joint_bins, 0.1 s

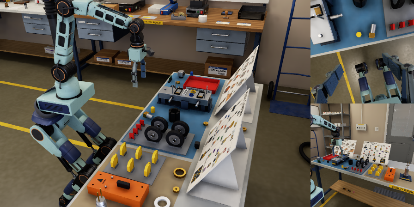R joints -1 10 3 100 0 71 4, 463 28 185, 0 0 -100, -1 -100 0, 105. Torso joints 245. Base. Camera 984 -1223 848, -28 81 -51, 95 31 -3

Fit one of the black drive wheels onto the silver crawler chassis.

133 137 125 119 129 128 120 133 128 128 128 128
